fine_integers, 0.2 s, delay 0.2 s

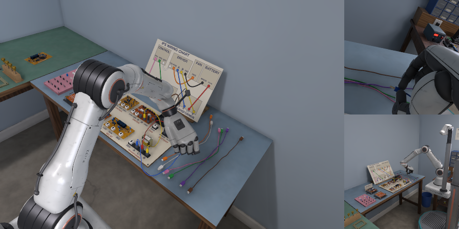R 628 -51 902, 19 -18 -97, -38 -92 10, 0, tips 25 54 154, 27 77 157, 9 64 90, -14 61 80, -31 59 73. Base. Camera -9 -363 1719, 62 42 -66, 63 -77 11
62760,-5141,90195,29281,-5552,3270,0,2450,5367,15441,2691,7663,15680,913,6353,8961,-1423,6104,8042,-3119,5946,7304,0,0,0

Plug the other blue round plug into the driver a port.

63118,-2360,93104,29200,-1128,2760,0,2810,7858,13939,3120,5268,13977,910,6357,8995,-1438,6134,8002,-3070,5943,7306,-3,-3,1
